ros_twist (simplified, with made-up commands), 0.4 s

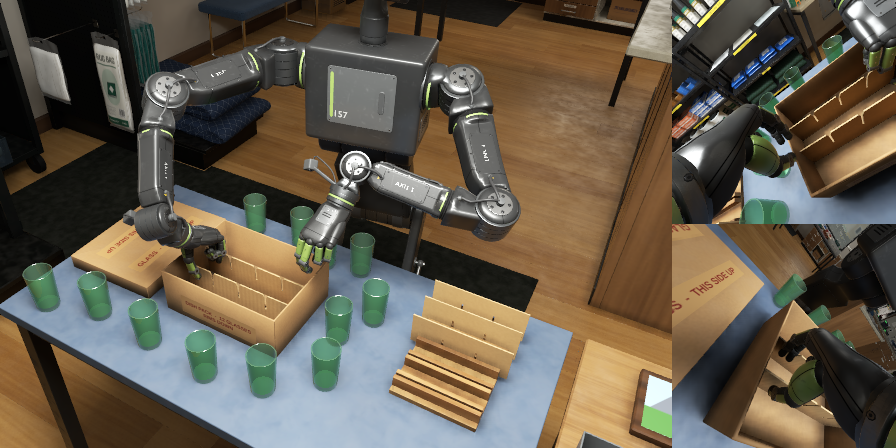R 463 -246 81, -2 14 -99, -98 18 5, 48, tips 15 15 125, 24 79 125, 6 79 125, -10 40 66, -22 39 59. L 443 2 152, 7 -9 -99, -97 24 -9, 20, tips 15 -30 124, 24 -64 125, 7 -64 126, -10 -40 66, -21 -39 60. Base. Camera 1361 344 981, -77 -24 -60, -32 95 3

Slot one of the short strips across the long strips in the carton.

right_twist: {linear: {x: 0.000, y: 0.001, z: 0.000}, angular: {x: 0.00, y: 0.00, z: 0.00}}
right_gripper: {position: 0.049}
right_thumb: {thumb_x: 0.000, thumb_y: 0.000, thumb_z: 0.000}
right_index: {index_x: 0.000, index_y: 0.000, index_z: 0.000}
right_middle: {middle_x: 0.000, middle_y: 0.000, middle_z: 0.000}
right_ring: {ring_x: 0.000, ring_y: 0.000, ring_z: 0.000}
right_little: {little_x: 0.000, little_y: 0.000, little_z: 0.000}
left_twist: {linear: {x: 0.026, y: 0.293, z: 0.000}, angular: {x: 0.07, y: 0.01, z: 0.06}}
left_gripper: {position: 0.020}
left_thumb: {thumb_x: 0.000, thumb_y: 0.000, thumb_z: 0.000}
left_index: {index_x: 0.000, index_y: 0.000, index_z: 0.000}
left_middle: {middle_x: 0.000, middle_y: 0.000, middle_z: 0.000}
left_ring: {ring_x: 0.000, ring_y: 0.000, ring_z: 0.000}
left_little: {little_x: 0.000, little_y: 0.000, little_z: 0.000}
cmd_vel: {linear: {x: 0.000, y: 0.000}, angular: {z: 0.000}}
